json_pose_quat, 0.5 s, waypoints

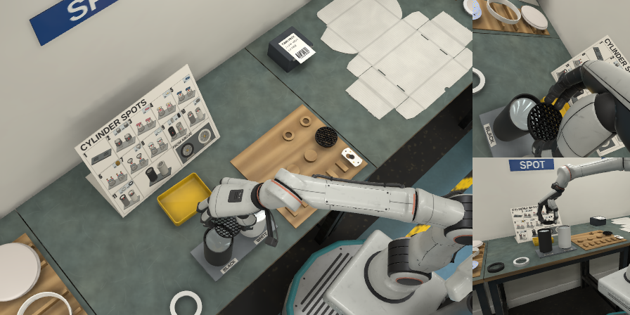R 503 290 204, -1 -2 -100, 87 49 -2, 69, tips 21 21 176, 34 111 178, 9 112 178, -14 60 80, -31 60 72. Base. Camera 214 678 1566, 26 -36 -89, -76 -65 4
{"arm": {"position": [0.503, 0.290, 0.204], "rotation": [0.004, 0.504, 0.864, -0.012], "gripper": 0.069, "thumb": [0.021, 0.021, 0.176], "index": [0.034, 0.111, 0.178], "middle": [0.009, 0.112, 0.178], "ring": [-0.014, 0.060, 0.080], "little": [-0.031, 0.060, 0.072]}, "base": [0.000, 0.000, 0.000]}

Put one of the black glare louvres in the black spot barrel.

{"arm": {"position": [0.504, 0.329, 0.188], "rotation": [0.000, 0.473, 0.881, -0.003], "gripper": 0.054, "thumb": [0.022, 0.031, 0.176], "index": [0.033, 0.106, 0.177], "middle": [0.009, 0.106, 0.177], "ring": [-0.014, 0.061, 0.080], "little": [-0.031, 0.059, 0.072]}}
